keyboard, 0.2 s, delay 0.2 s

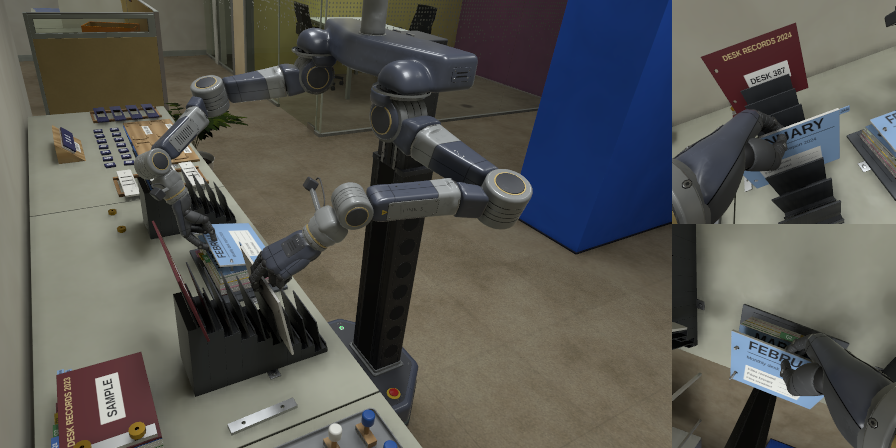R -260 669 1091, 93 37 9, -35 92 -15, 7, tips 21 64 111, 22 87 126, 3 86 128, -10 38 59, -21 38 54. L -91 598 814, -21 93 31, 86 2 52, 0, tips 22 -66 109, 21 -78 127, 4 -77 128, -10 -37 58, -21 -37 55. Base. Camera 795, 3 49 87, 100 -6 0

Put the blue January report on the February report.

R> a9 s5 k1 j3 x1 L> a4 r19 s2
